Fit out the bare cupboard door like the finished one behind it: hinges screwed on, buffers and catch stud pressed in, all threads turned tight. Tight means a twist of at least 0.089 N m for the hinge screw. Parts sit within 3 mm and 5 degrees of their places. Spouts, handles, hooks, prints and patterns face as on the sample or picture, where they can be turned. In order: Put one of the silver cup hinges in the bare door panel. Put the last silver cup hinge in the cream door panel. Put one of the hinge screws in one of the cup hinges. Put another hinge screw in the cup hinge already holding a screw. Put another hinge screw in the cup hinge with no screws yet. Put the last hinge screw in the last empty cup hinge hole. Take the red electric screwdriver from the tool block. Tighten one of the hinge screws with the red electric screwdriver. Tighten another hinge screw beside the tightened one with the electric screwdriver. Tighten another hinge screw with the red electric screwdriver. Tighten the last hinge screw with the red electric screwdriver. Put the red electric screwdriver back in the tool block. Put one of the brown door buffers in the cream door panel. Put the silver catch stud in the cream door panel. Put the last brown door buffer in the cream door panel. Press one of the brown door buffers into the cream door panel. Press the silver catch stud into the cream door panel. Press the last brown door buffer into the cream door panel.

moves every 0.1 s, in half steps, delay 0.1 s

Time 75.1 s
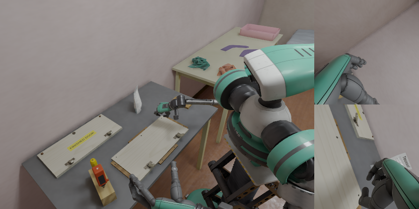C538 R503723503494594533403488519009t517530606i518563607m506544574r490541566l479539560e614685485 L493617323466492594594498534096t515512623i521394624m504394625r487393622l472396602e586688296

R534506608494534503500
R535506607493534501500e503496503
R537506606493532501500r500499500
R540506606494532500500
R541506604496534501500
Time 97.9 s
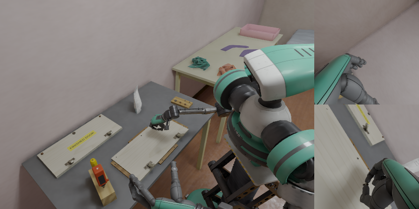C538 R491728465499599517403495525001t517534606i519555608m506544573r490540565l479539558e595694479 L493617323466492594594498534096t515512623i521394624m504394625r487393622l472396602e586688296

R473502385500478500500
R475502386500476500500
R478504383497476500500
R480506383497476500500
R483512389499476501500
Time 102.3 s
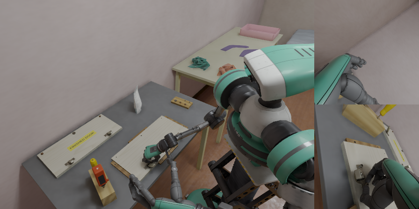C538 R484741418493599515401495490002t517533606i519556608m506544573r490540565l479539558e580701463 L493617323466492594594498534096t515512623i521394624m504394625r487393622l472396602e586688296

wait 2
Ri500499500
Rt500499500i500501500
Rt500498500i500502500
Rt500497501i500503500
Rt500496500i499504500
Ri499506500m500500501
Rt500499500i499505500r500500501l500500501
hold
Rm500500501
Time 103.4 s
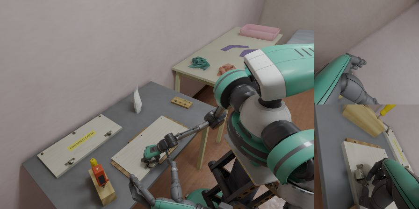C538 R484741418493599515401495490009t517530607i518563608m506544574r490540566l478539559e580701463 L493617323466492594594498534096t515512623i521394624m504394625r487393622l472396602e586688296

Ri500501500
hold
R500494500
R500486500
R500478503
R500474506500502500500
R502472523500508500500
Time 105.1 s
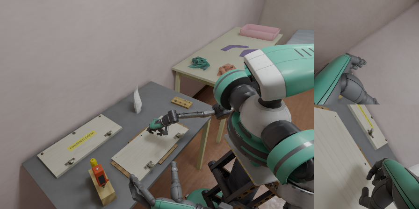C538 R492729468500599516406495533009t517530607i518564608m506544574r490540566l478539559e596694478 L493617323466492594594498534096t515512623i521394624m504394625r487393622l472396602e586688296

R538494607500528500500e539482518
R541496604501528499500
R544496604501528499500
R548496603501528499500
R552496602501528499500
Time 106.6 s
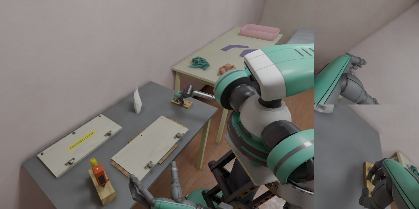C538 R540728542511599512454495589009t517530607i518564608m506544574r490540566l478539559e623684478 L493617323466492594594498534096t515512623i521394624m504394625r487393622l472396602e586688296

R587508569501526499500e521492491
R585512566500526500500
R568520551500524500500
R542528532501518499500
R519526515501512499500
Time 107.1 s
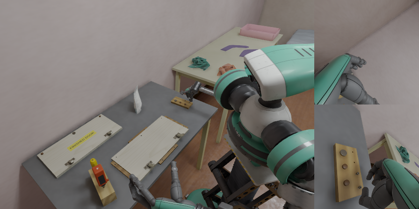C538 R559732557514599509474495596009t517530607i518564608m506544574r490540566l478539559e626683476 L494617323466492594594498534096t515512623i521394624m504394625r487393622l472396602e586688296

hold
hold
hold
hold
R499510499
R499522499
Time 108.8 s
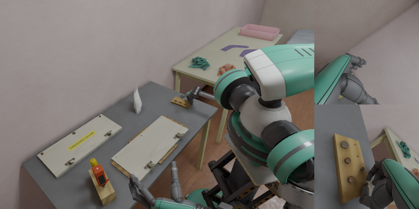C538 R560740557514599509476494597003t517534607i518560608m506544574r490540566l478539559e624686474 L493617323466492594594498534096t515512623i521394624m504394625r487393622l472396602e586688296

Ri501495500
Rt501502500i501495500
Rt500501500i500497500
Rt501498499i500500499
Rt500498499m500500499r500500499l501500499
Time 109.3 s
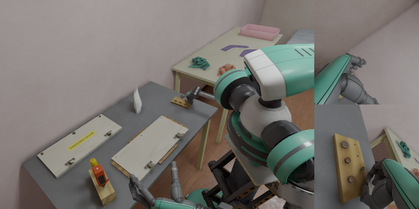C538 R560740557514599509476494597000t517534607i519556608m506544574r490540566l478539559e624686474 L493617323466492594594498534096t515512623i521394624m504394625r487393622l472396602e586688296

R500502500
Rt500501500i500499500
Rm500500499
hold
hold
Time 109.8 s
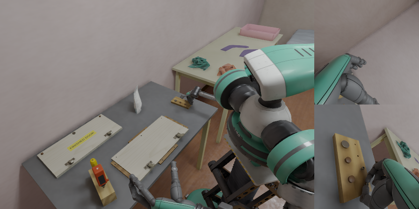C538 R560741557514599509476494597001t518534606i519556608m506544573r490540565l479539558e624686473 L493617323466492594594498534096t515512623i521394624m504394625r487393622l472396602e586688296

Ri500499500
R500498500
R500488500
R499478499
R496468493500498500500i500499499
R491464481500496500500
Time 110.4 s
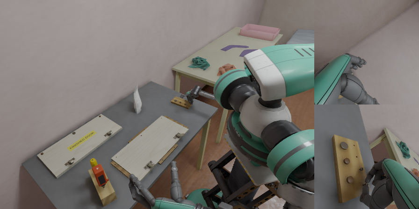C538 R559738557514599509476494597001t518534607i519555608m506544573r490540565l479539558e625685474 L493617323466492594594498534096t515512623i521394624m504394625r487393622l472396602e586688296

R479468451500494500500e514496489
R465474423500494500500e515502478
R456478404500492500500e519496485
R453484395500490500500e520486498
R453488393499490499500e519476515
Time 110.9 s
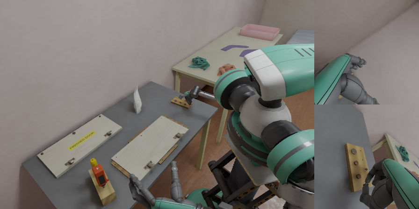C538 R552730540513599511470493595001t518534607i519555608m506544572r490540565l479539558e629684471 L493618323466492594594498534096t515512623i521394624m504394625r487393622l472396602e586688296

R452490394497492500500e508484517
R452492394497492500500e495496515
R452494391499490499500e486510505
R452496391500490500500e476520498
R452498391500490500500e468526495
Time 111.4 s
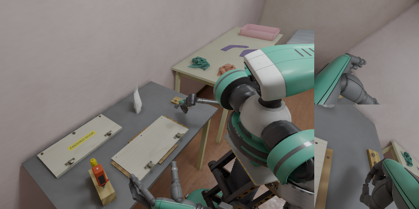C538 R539728512512599512462494592001t518534607i519555608m506544572r490540565l479539558e627684473 L493617323466492594594498534096t515512623i521394624m504394625r487393622l472396602e586688296

R450500393497490500500e459532495
R452498394497492500500e452534493
R452502394499492499500e448536489
R452506394500490500500e444534484
R453514398500490500500e444534479
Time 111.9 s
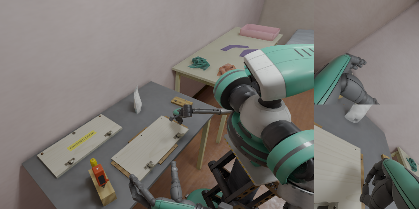C538 R527728484512599513455494589001t518534607i519555608m506544572r490540565l479539558e615692470 L493617323466492594594498534096t515512623i521394624m504394625r487393622l472396602e586688296

R460520408497492500500e450530476
R473530437497494500500
R487536469497494500500
R496526490
hold
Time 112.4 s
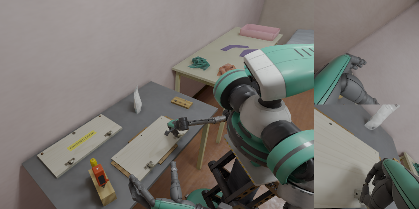C538 R519735467511599513449494586001t518534607i519555608m506544572r490540565l479539558e608697466 L493618323466492594594498534096t515512623i521394624m504394625r487393622l472396602e586688296

R500502500500500500500
R500500500
hold
R503500500
R512504492
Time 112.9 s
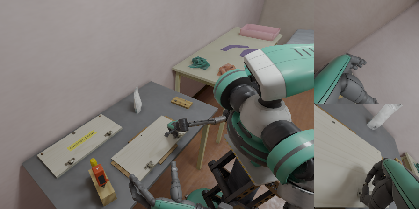C538 R519736467511599513449494586001t518534607i519555608m506544572r490540565l479539558e608697466 L493618323466492594594498534096t515512623i521394624m504394625r487393622l472396602e586688296

R519506485
R517512486
R510514493
hold
R501504499
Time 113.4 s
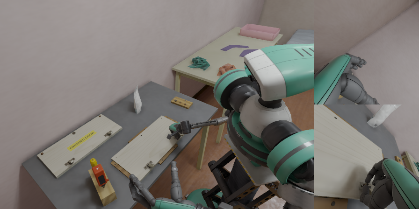C538 R523738464511599513449494586001t518534607i519555608m506544572r490540565l479539558e611696465 L493617323466492594594498534096t515512623i521394624m504394625r487393622l472396602e586688296

hold
hold
R500500500
R500502500
R500504500
R500504500
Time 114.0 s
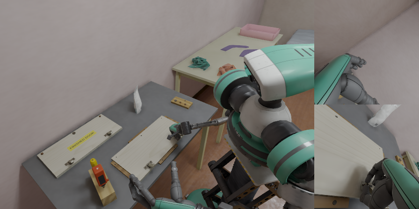C538 R523739464511599513449494586001t518534607i519555608m506544572r490540565l479539558e611696465 L493617323466492594594498534096t515512623i521394624m504394625r487393622l472396602e586688296

hold
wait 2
R500502500
R500504500
hold
hold
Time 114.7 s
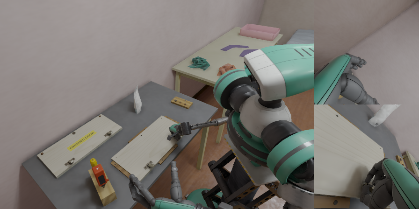C538 R523740464511599513449494586001t518534606i519555608m506544572r490540565l479539558e611696465 L493617323466492594594498534096t515512623i521394624m504394625r487393622l472396602e586688296

hold
hold
R500502500
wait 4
Ri500499500
Rt500499500i500501500
Rt500498500i500502500
Rt500497500i500503500
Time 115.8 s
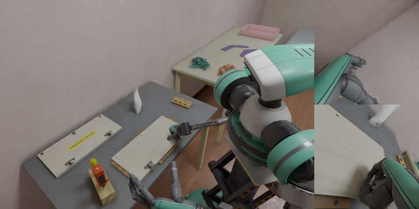C538 R523740464511599513449495586001t518534606i519556608m506544572r490540565l479539558e611696465 L493617323466492594594498534096t515512623i521394624m504394625r487393622l472396602e586688296

Rt500496500i499503500
Ri499506500m500500501r500500501
Rt500499500l500500501
hold
Rm500500501
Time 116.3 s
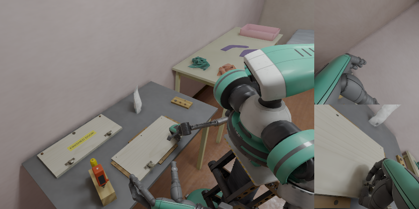C538 R523740464511599513449495586008t518530606i518563608m506544573r490540565l479539559e611696465 L493617323466492594594498534096t515512623i521394624m504394625r487393622l472396602e586688296

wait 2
R500494500
R500486500
R501478501
R501472501
R504464513
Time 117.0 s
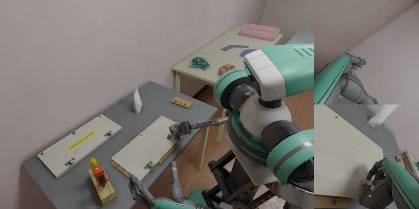C538 R523737464511599513449494586008t518530606i518563608m506544574r490540566l479539559e611696465 L493617323466492594594498534096t515512623i521394624m504394625r487393622l472396602e586688296

R508454534e508490523
R518456563500502500500e523478533
R526468588
R531482606
R534488611
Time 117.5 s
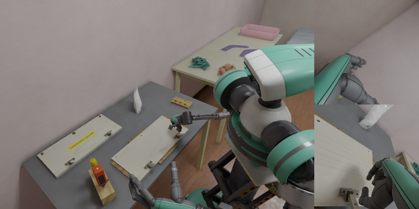C538 R527728479511599512450495586008t518530606i518563608m506544574r490540566l479539559e619690472 L493617323466492594594498534096t515512623i521394624m504394625r487393622l472396602e586688296

R534492611
R532494610e541462519
R532496610e533462521
R532496610e528466518
R534498611501502501500e522470515
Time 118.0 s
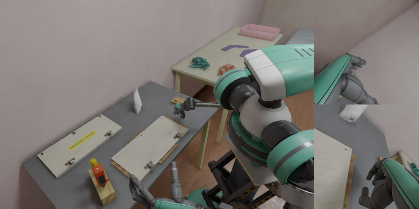C538 R535726508511599512450495586008t518530606i518563608m506544574r490540566l479539559e629680477 L493618323466492594594498534096t515512623i521394624m504394625r487393622l472396602e586688296

R532500610e515474516
R532502610e509474519
R532504610501502499500e500492508
R534506611e491506503
R534508608
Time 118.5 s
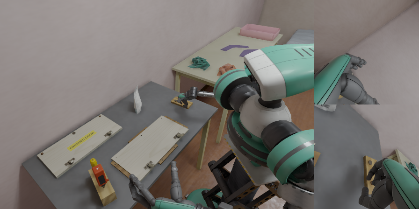C538 R544727537511599512451495587008t518530606i518563608m506544574r490540566l479539559e630676480 L493617323466492594594498534096t515512623i521394624m504394625r487393622l472396602e586688296

R531512606
R530516601
R525526581
R516534549
R507530521
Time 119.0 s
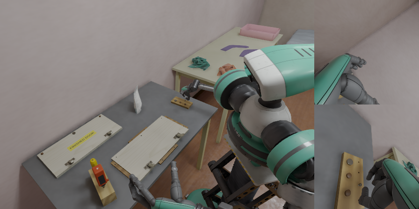C538 R551731562511599512451495587008t518530606i518563608m506544574r490540566l479539559e627675486 L493617323466492594594498534096t515512623i521394624m504394625r487393622l472396602e586688296

hold
R500504500500502500500
R499500499
hold
R499504499
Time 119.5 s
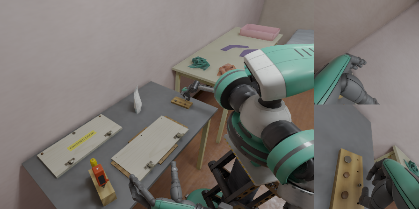C538 R552734563511599512452495588008t518530606i518563608m506544574r490540566l479539559e626676486 L493617323466492594594498534096t515512623i521394624m504394625r487393622l472396602e586688296

R499516499
R499522499
R500520500
R500518500
R500516500
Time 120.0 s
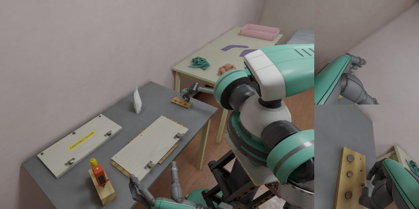C538 R552738563511599512452495588008t518530606i518563608m506544574r490540566l479539559e625677485 L493617323466492594594498534096t515512623i521394624m504394625r487393622l472396602e586688296

R500512500
hold
hold
hold
R500500500t500505500i501495500
hold
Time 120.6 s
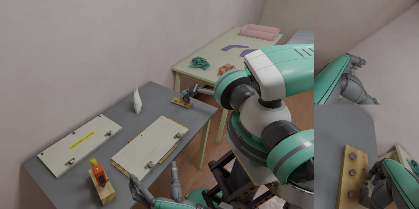C538 R551741563511599512452495588008t518530606i518563608m506544574r490540566l479539559e624678485 L493617323466492594594498534096t515512623i521394624m504394625r487393622l472396602e586688296

Ri501495500
Rt500502500i500495500
Ri500495500
Rt500502500i500495500
Rt500498499i500500499
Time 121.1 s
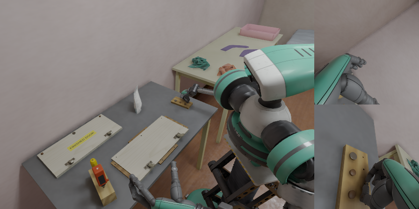C538 R551741563511599512452495588000t518535607i519556608m506544574r490540566l479539559e624678485 L493617323466492594594498534096t515512623i521394624m504394625r487393622l472396602e586688296

Rm500500499r500500499
Rl500500499
R500502500t500501500i500499500
Rm500500499
hold
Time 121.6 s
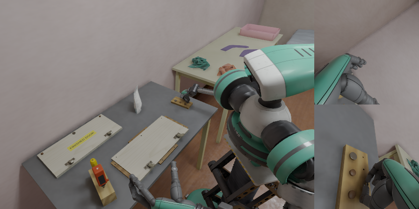C538 R551741563511599512452495588001t517534606i519556608m506544573r490540565l479539558e624678485 L493617323466492594594498534096t515512623i521394624m504394625r487393622l472396602e586688296

hold
hold
R500488500
R500478500
R499472496500496500500
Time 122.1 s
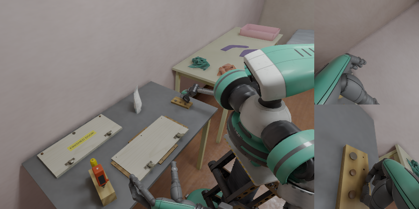C538 R551739563511599512452495588001t517534606i519556608m506544573r490540565l479539558e625677485 L493617323466492594594498534096t515512623i521394624m504394625r487393622l472396602e586688296

R499472487500490500500e518480505
R498472469500480500500e528482492
R496474446500472500500e533494471
R493480426500466500500e532508453
R492484414500464500500e534506449
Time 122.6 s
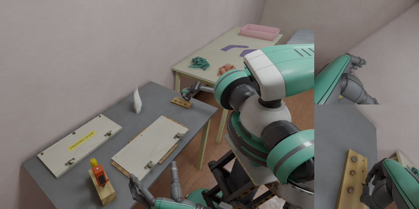C538 R551732555509599514439495579001t517534606i519556608m506544573r490540565l479539558e631675480 L493617323466492594594498534096t515512623i521394624m504394625r487393622l472396602e586688296

R490488408500462500500e538492459
R487490405499462501500e540476473
R486492406497462500500
R486492406497462500500
R484494408500462500500
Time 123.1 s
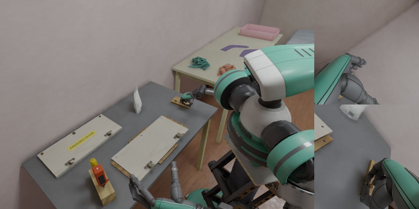C538 R547729531504599516416495554001t517534606i519556608m506544573r490540565l479539558e641670472 L493618323466492594594498534096t515512623i521394624m504394625r487393622l472396602e586688296

R481496408500462500500
R478496407497462500500
R477496409497462500500
R474498412499460501500
R471498412499460501500
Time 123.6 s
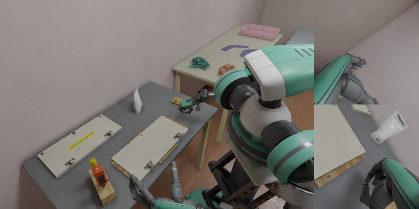C538 R542728507499599517403495523001t517534606i519556608m506544573r490540565l479539558e645663473 L493617323466492594594498534096t515512623i521394624m504394625r487393622l472396602e586688296

R468500411499462499500
R465502414499462499500e485514514
R461504416500462500500e479534501
R460506420499462501500e473542501
R465514431499464501500e470542501
